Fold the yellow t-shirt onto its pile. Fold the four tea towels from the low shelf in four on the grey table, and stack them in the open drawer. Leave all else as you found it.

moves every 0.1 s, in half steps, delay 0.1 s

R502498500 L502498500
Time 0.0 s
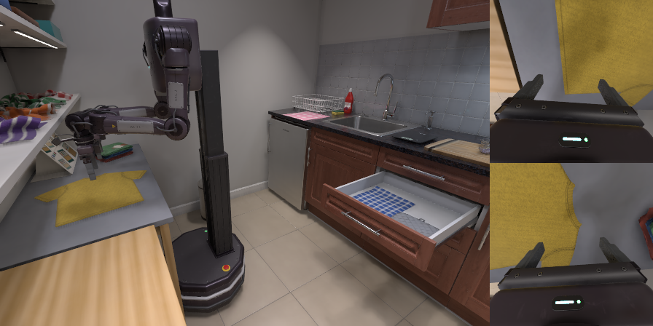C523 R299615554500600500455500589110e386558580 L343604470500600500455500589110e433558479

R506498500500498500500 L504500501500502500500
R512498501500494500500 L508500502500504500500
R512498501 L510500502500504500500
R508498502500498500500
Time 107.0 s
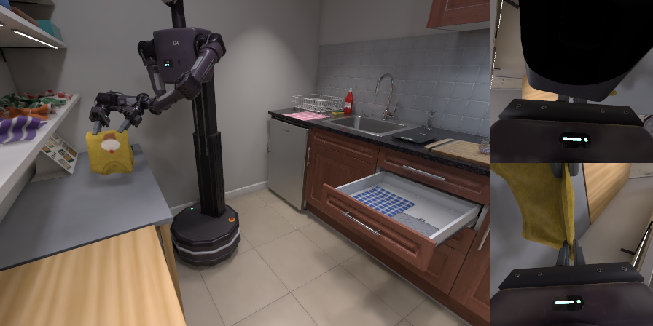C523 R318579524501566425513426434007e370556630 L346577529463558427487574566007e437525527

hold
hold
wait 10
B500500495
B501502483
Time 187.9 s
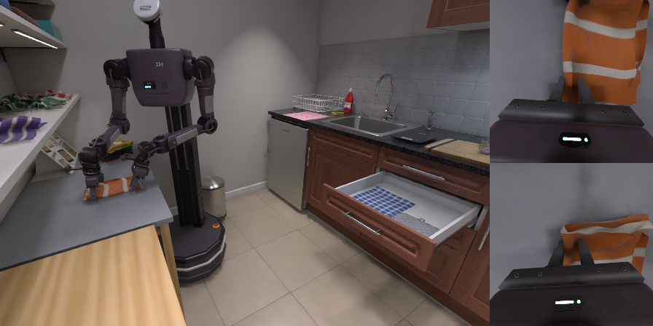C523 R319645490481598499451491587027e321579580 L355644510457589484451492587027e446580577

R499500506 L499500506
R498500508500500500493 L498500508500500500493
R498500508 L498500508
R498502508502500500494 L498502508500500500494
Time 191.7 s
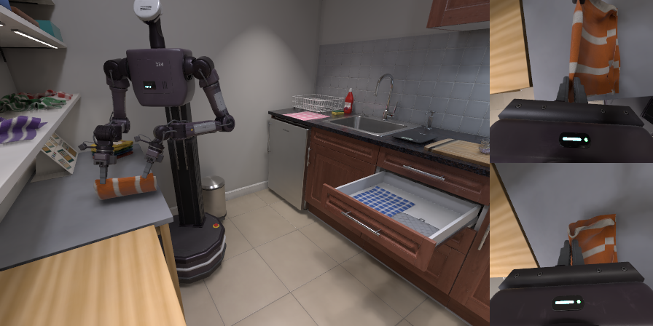C523 R344619476492592463476534591003e321579582 L385618487464583458476535590009e471577571

R514494485492506498500 L516496479
R509494490494504499500 L510496486496502499500
R505496495 L503498495496502499500
hold
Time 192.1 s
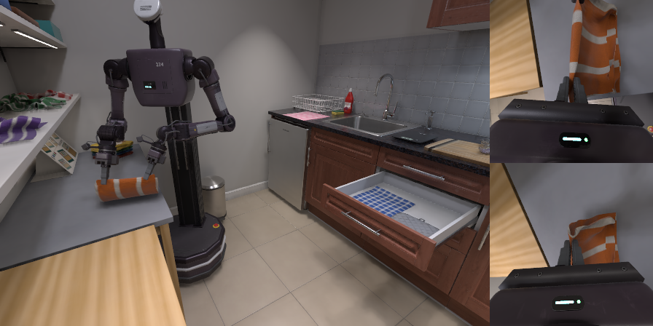C523 R348618472491590457481540589003e319579578 L388617481463581455480540589009e472577570

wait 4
R500500502 L500498502
hold
hold
hold
R500494502e492494498 L500496502
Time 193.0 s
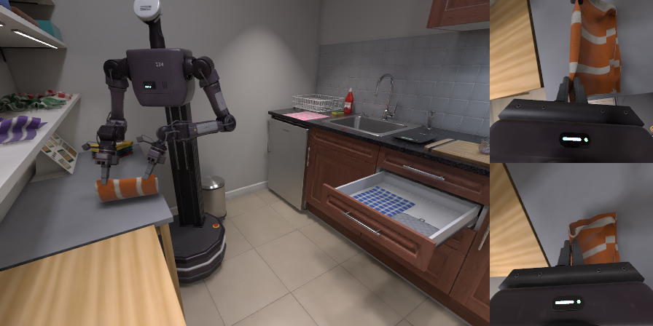C523 R348618472492590457481541589003e319579578 L388617481463581455481541589009e473577569

R500484502e492484498 L500484502e491488504
R500468502e500470500 L500468502e490472506
R501456504e502460499 L501456502e496462501
R501446504e501458496 L501446502e496460499
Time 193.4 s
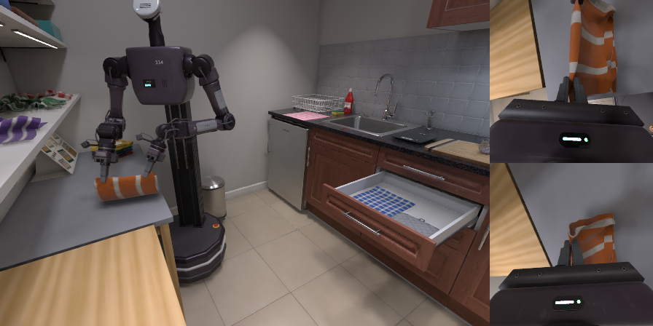C523 R348614472492590457481541589003e318575578 L388614481463581455481541589009e472574570

R501450502e501460496 L501450502e494462500
R500458500e501460496 L501458502e496462499
R500460500e503460497 L500462502e499462498
R500460502e502460499 L500460502e499460498
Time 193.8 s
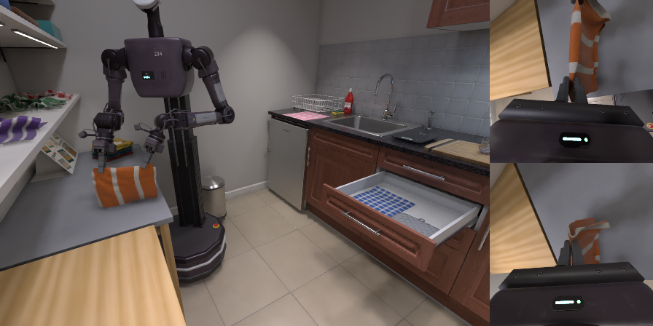C523 R348604472491590457481541589003e317566578 L388603481463581455481541589009e471565570

R500460502e502460499 L501460502e499460498
R500462502e502460499 L501462502e499460498
R501470502e504460501 L501470502e500460498
R501484502e504474501 L501484502e500474498
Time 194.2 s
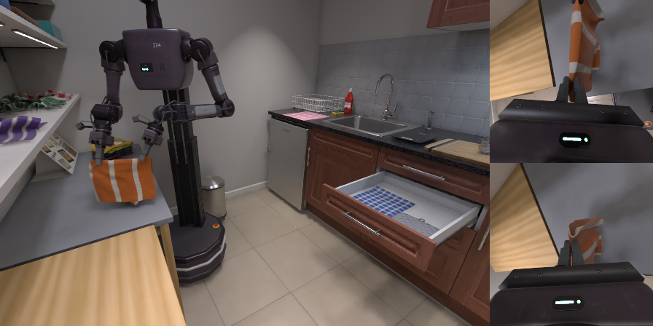C523 R348595472491590457481541589003e318557578 L388594481463581455481541589009e472556570

Re502492499 Le499492498
R500498502
hold
hold
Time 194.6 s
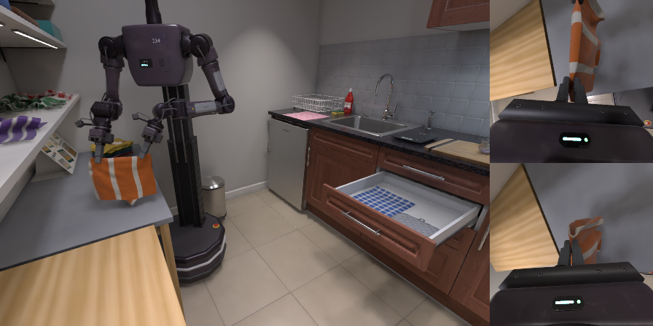C523 R348593472491590457481541589003e318554578 L389592481463581455481541589009e472552570

hold
hold
hold
L500498502
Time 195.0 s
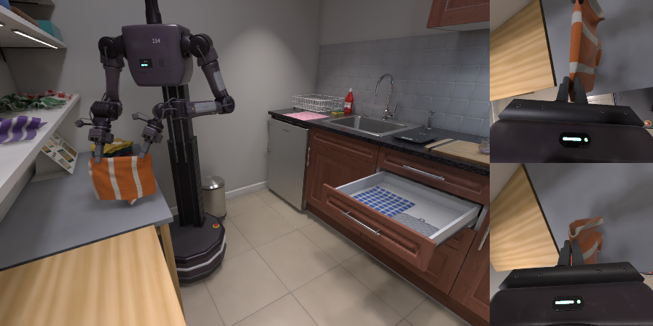C523 R348593472492590457481541589003e318554578 L388592481463581455481541589009e472552570

hold
hold
hold
hold
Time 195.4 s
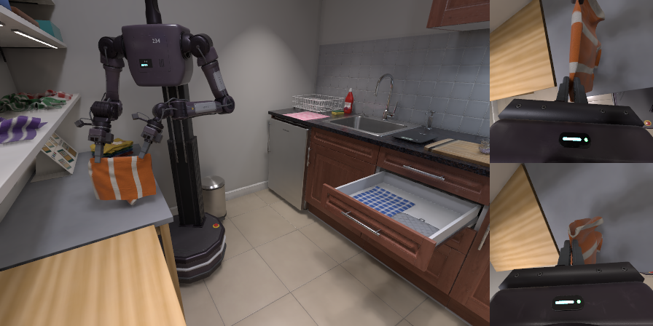C523 R348593472492590457481541589003e318554578 L388592481463581455481541589009e472552570

hold
hold
hold
hold
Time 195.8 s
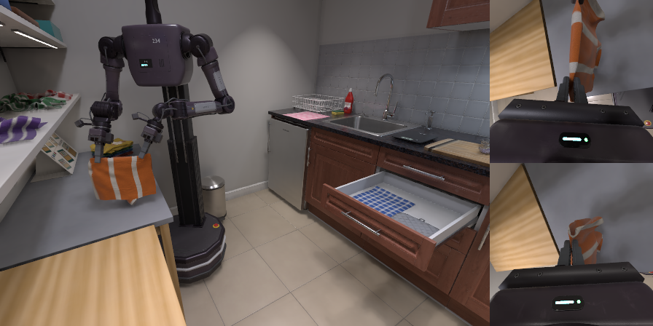C523 R348593472492590457481541589003e318554578 L388592481463581455481541589009e472552570

hold
R497502503 L497502505500498500500
R493506504 L494506509
R488510505500498500500 L489510510502498500500
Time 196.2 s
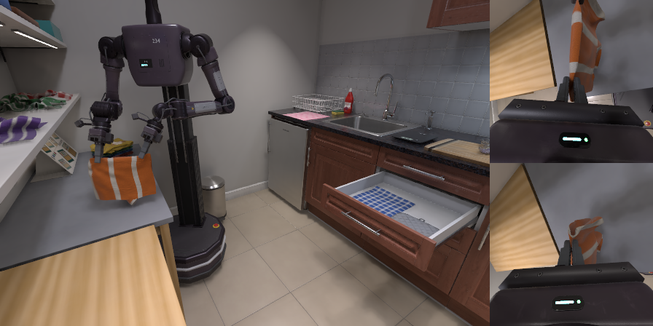C523 R348593472491590457481541589003e318554579 L388593482463581455481541589009e472552570

R486514507500496500500 L484514513502496500500
R481518510502494500500 L482518516502494500500
R477522511502494500500 L479522519502494500500
R476526513502492500500 L474526522502492500500
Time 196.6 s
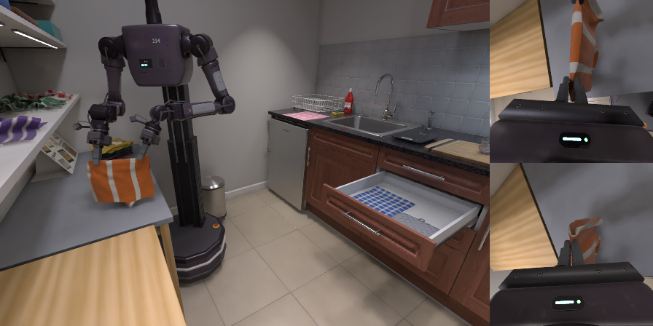C523 R344597474493590458478540589003e321554582 L385596484464582455478539589009e473552568

R473532516501492502500 L470530528502492500500
R473532518501492502500 L470530530502492500500
R473530518502492500500 L472530530502492500500
R474532520504492501500 L472530530502494500500
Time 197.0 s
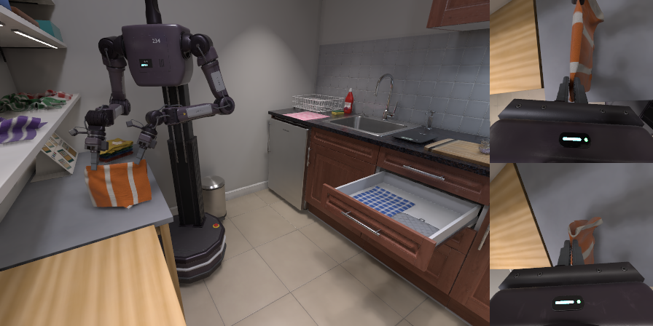C523 R339604476494591459472538588003e325554588 L378603489466582454472538588009e472552564

R474532520504494501500 L472532530504494501500
R474532520502494500500 L474530530504494501500
R473532524501494502500 L473530532502494500500
R475532525503494503500 L473530532502494500500
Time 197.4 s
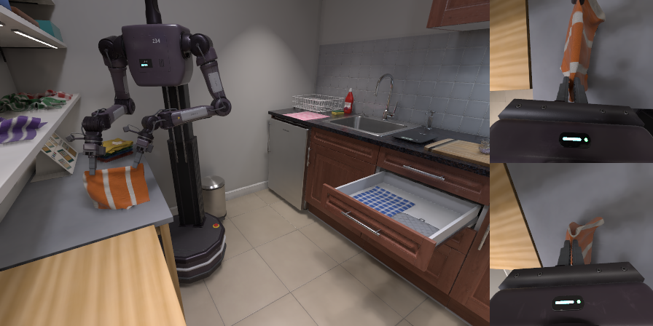C523 R333611480496592461467536587003e329554592 L372610495468583455467535588009e468554563

R477530525504494501500 L475530533504494501500
R479530526502494500500 L477530533504494501500
R479530526501494502500 L477530533502494500500
R479530528503496503500 L477530535501496502500
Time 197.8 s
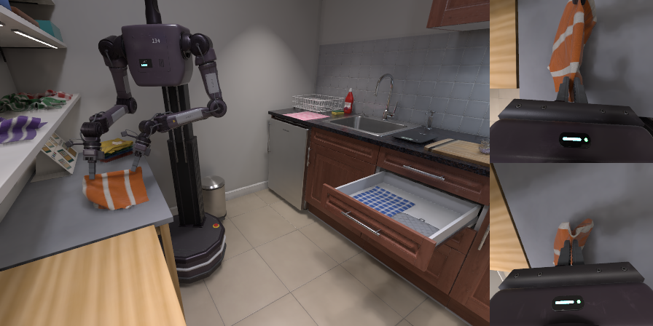C523 R327618486497593463462533586003e330554595 L366617502470584455463533587009e462555563

R480530530 L479530536503496503500
R481530528502498500500 L479532536504496501500
R481530528504496501500 L479530536504498501500
R480530530503496503500 L480530536502498500500
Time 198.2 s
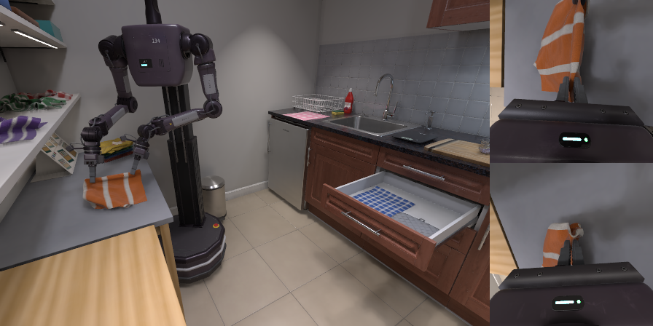C523 R322626492497594465460531586003e330553598 L360624509470585456459531586009e456556565

R482528531501496502500 L479530536502496500500
R482528531 L479530536503496503500
R482528531502498500500 L480530536503498503500
R484526529503498503500 L483526535502498500500
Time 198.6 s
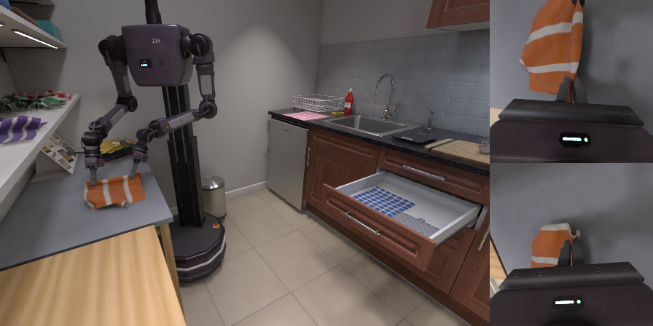C523 R318632498497594467457529586003e329552601 L355631517471585457457529586009e450556567

R487522526503498503500 L486522530502498500500
R490518522 L490520524502498500500
R493514519502498500500 L493516521
R495508513 L496510516502500500500
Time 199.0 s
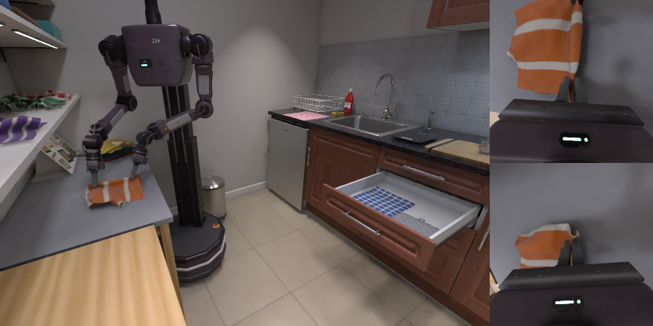C523 R314638504497595469456527586003e328551603 L351637523471586458455527585009e445556570

R498506510 L497506512
hold
hold
R501498502
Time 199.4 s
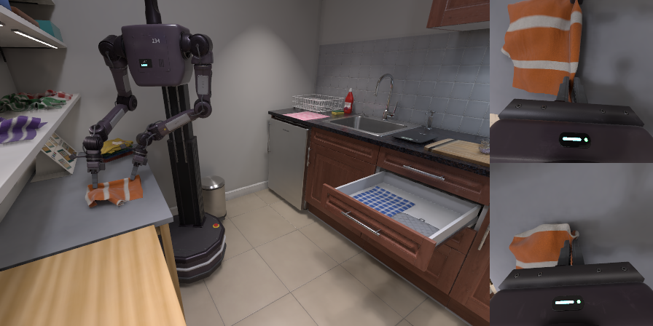C523 R313640506497595469455526585003e327551604 L350639525471586458455526585009e443556570

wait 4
L504500501
hold
hold
hold
R499498506500498500510 L500498506500498500510
R498498510500498500517 L497498512500498500511
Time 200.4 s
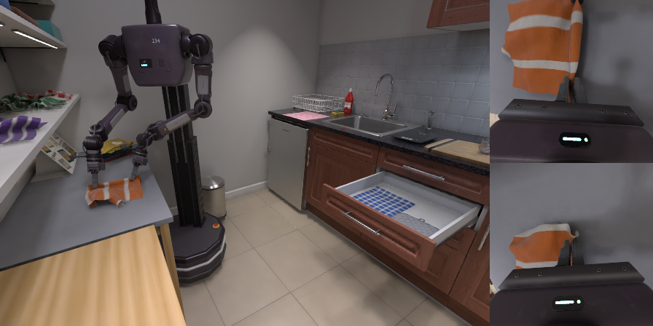C523 R313640506497595469455526585003e327551604 L350639525471586458455526585009e443556570

R495498511 L497498514
R495498511500500502523 L497498512500502502514
R497500512 L495498511
R499500512500500500510 L497500512500500500510
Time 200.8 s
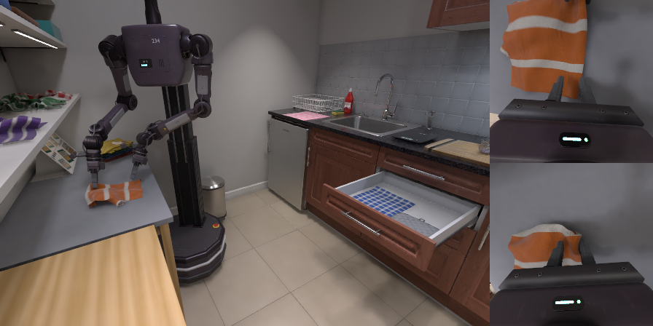C523 R312640508497595469454526585030e327550605 L349639528470586458455526585030e443556571

R498498510 L498500510
R498496510 L496498509
R498492510 L496492509
R498490508 L498488510
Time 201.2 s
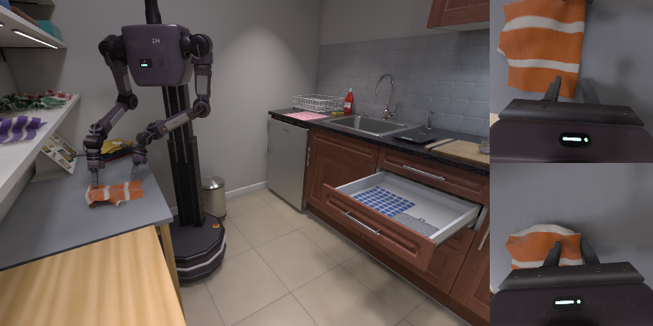C523 R311639510497595469455526585040e327549607 L348639530471586458455526585040e441555572

R498484510e494494509 L499484510
R498480510 L499480510
R498476510 L498476510
R498474510 L498474508
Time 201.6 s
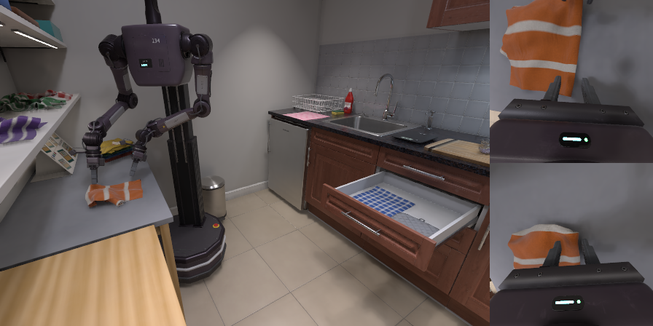C523 R310636512497595469455526585040e326548609 L347635532471586458455526585040e442555573

R500474506500498502500 L503474503500496502500
R504474499499496504500 L509474496499492504500
R512476495497494503500 L523474483499488506500
R519476488497492505500 L540472471498486508500
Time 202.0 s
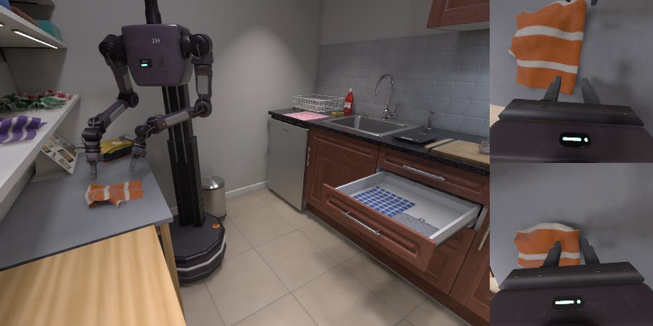C523 R310630512496595468452526584040e327547612 L348629531470585457451525583040e443555573

R529474483496492507500 L558472459498484508500
R536476478496492507500 L570474450498482508500
R541480475496490507500 L578478443498482508500
R542482473496490507500 L578482443498482508500
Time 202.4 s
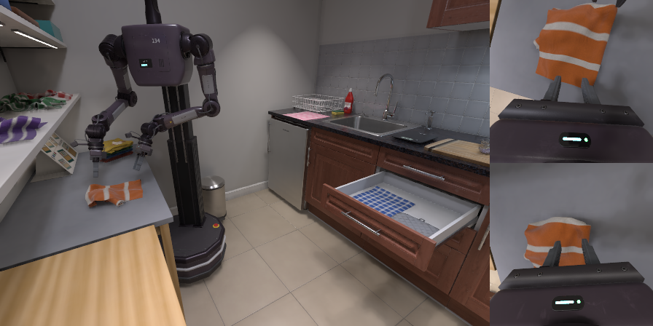C523 R317625508494594465446526580040e325546613 L361623521471583452439523576040e454555574

R541488475496490507500 L570488450498482508500
R539494477494488507497 L563494456498484508500e548492498
R538496479494486509500 L557498461496486507500
R536498480494488509500 L550498465496486507500
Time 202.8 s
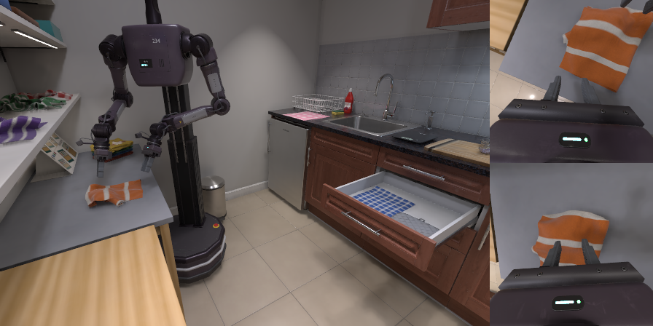C523 R326623502492592461437525574040e320547610 L377622510473581447429520567040e466553574

R521498489497492505500 L532498481
R507498498
hold
hold
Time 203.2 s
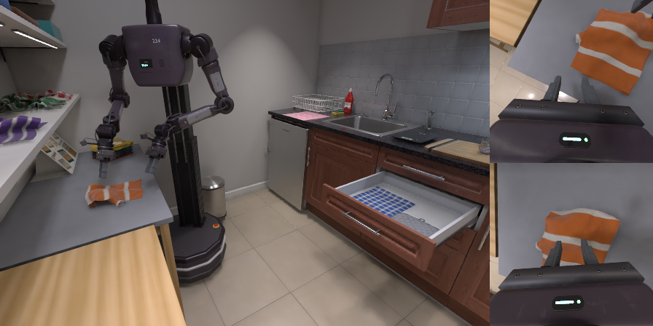C523 R329623500490591459433525570037e316547607 L382621507474579445425519563040e471552575

hold
hold
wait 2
R518498492497494505500 L522498485499494504500
R535498482495488511500e472502470 L545498470499488506500
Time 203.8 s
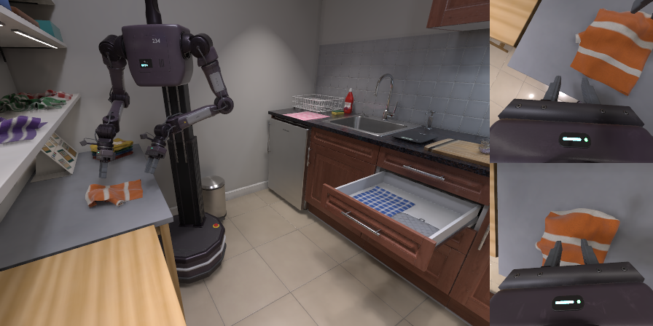C523 R329623500491591459433525570037e316547607 L382621507474579445425519563040e471552575

R541498477493484511500e474506463 L554500464499486506500
R541500477493484511500 L554500464500486506500
R543500478493486511500 L552500468499486506500
R543498478493484511500 L549498469498486508500
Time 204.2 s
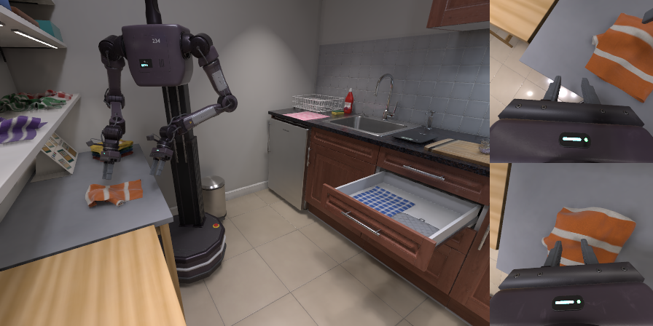C523 R338623495488588454424522561037e312548600 L393621499476578442418516555040e477550575

R543498478495484511500 L549500469498486508500
R545500478495486511497 L549500469499486506497
R547502479493486511497 L549502469499486506500
R545502478493484511500 L547502469499486506500
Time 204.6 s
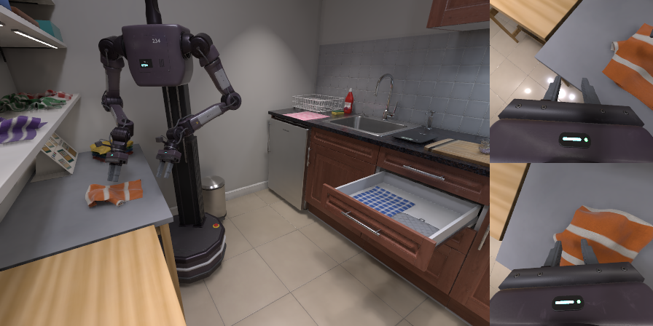C523 R347623490487585448416518551037e312551591 L404621492478576439412512546040e481548576

R545502476494484509500 L547502471499488506500
R547504477494484509500 L544502472499488506500
R549506477493484511500 L544504474499486506500
R551506476493486511500 L544504474498486508500
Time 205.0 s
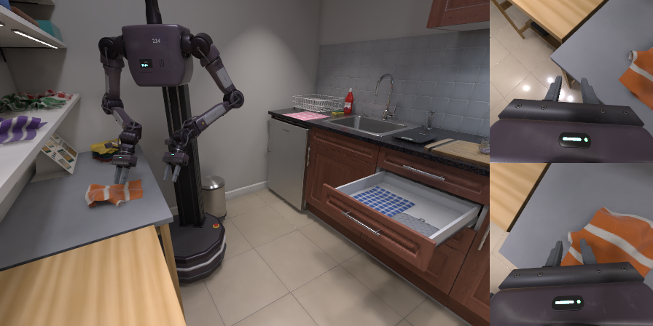C523 R357625484487581443409513539034e316553584 L414622485481574436407508537037e485546576

R551506478493486511500e527506457 L542504473498486508500e510494494
R551508478493484511500 L539504475499486506500e508496492
R549510477496486509500 L539504475499486506500
R549510477496486509500 L536506478499488506500
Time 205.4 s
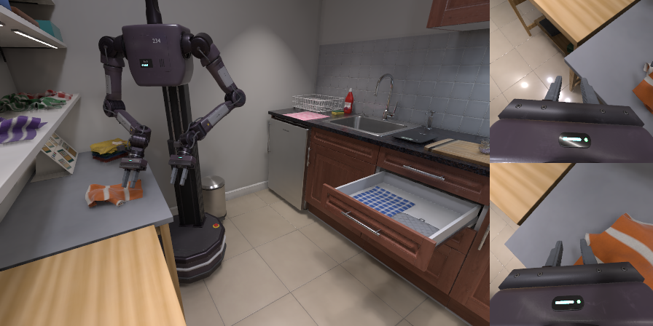C523 R369626479487576437404507528034e322555575 L424623479484573433404503526037e487545576

R546508481494486509500 L531506483499488504500
R541508484494488507500 L529504485499490504500
R534510486496490507500 L524504487497490503500
R533508486497492505500 L521506489497492503500
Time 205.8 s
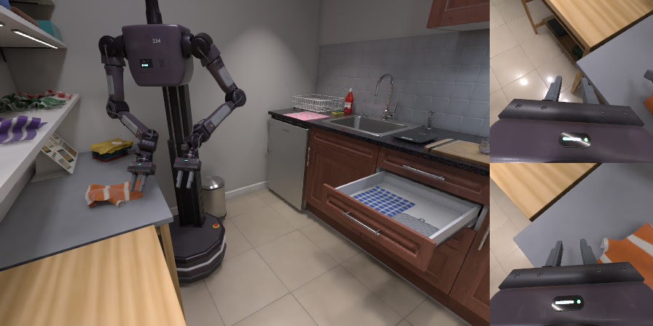C523 R380629474489573433402501518034e330555568 L431625474487572431402499518037e487545575

R528506488497492503500 L515504491499494504500
R523506491497492503500 L512502493500494502500
R516506496499496504500 L507502496500496502500
R511502497500498502500 L505500497500498502500
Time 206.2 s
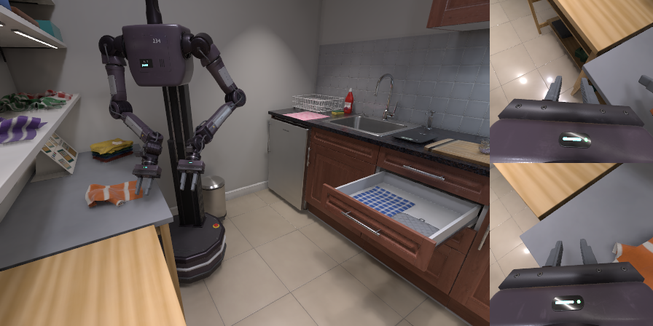C523 R386631471490571430401498512034e336555564 L436626472489571430401497512037e486545575

L502498500500498500500
L500498502
hold
R498500501
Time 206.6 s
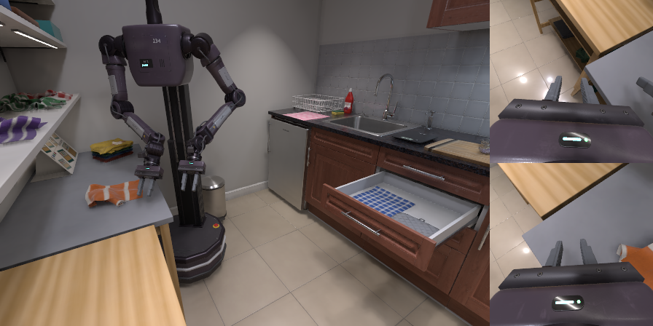C523 R388631470490571430401497511034e338555563 L437627471490571430401496510037e486545575

hold
hold
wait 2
R497498503 L495498503
hold
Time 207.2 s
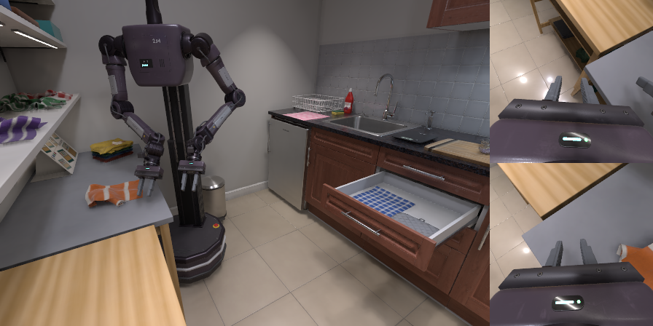C523 R388632470490571430401497511034e338555563 L436627471490571430401496510037e486545575

hold
hold
hold
B499503495
B499509486
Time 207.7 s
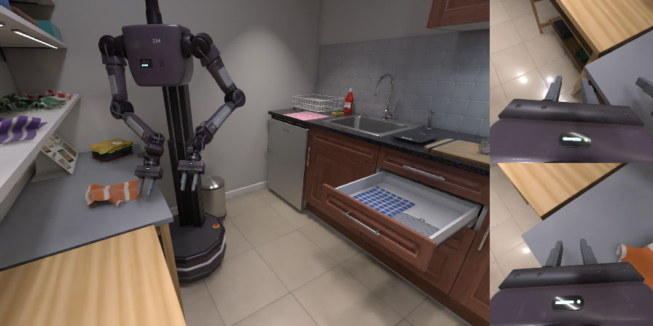C523 R388632470490571430401497511034e338555563 L436627471490571430401496510037e486545575

B498516476
B498521467
B497526458
B497532449
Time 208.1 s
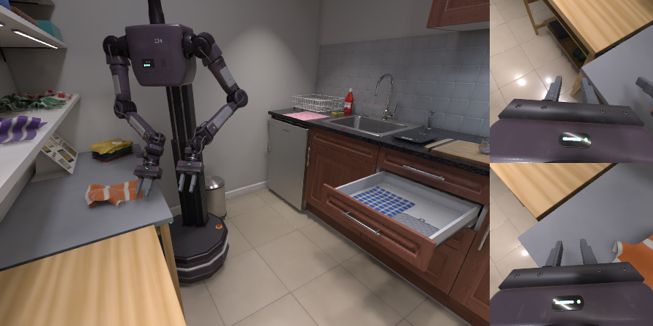C523 R386631471485571431402497518034e342555567 L434626469485571431402497517037e491545569

B496537442
B496540436
B496543431
B496546428
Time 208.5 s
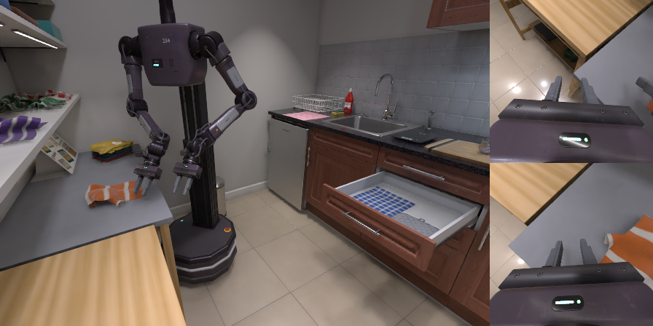C523 R381631474473571435406497535034e355555576 L428626463473571434406497534037e502545552

B496548424
B497549422
B497549422
B496548423
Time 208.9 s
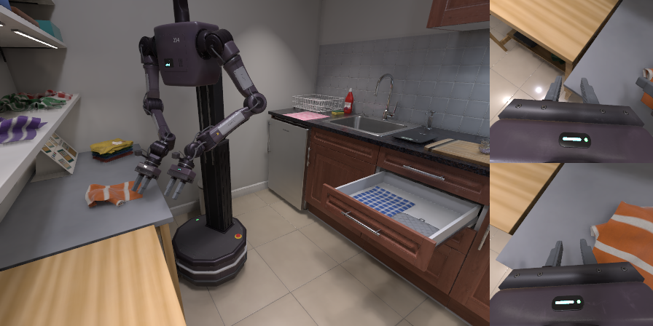C523 R376631479459571443417497556034e375555584 L419626457459571442417496555037e512545526

B496547425
B497545428
B497542433
B496539438
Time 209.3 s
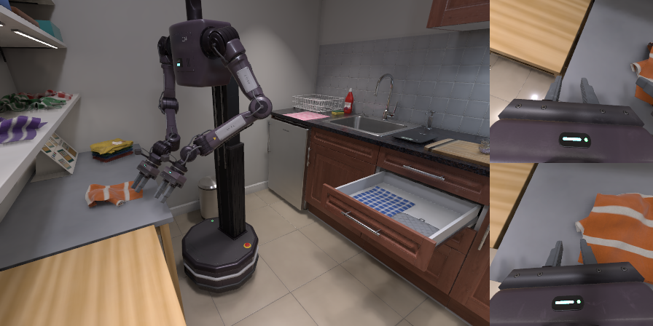C523 R372631484446571454432497574034e395555587 L409627453446571454432496573037e515545499

B496535445
B497530452
B497524461
B498519469
